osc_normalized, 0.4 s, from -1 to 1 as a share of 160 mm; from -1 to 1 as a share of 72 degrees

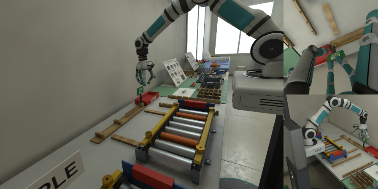R 670 -67 196, -2 0 -100, 98 18 -2, 29, tips 0 -23 146, 113 -37 129, 13 19 147, -14 18 146, -113 -37 129. Base. Camera 191 740 421, 51 -80 -31, -85 -51 -8

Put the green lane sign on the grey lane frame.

[0.230, 0.001, -0.019, -0.001, -0.007, -0.119, 0.63, 0.000, 0.000, 0.000, 0.000, 0.000, 0.000, 0.000, 0.000, 0.000, 0.000, 0.000, 0.000, 0.000, 0.000, 0.000, 0.000, 0.000, 0.000]
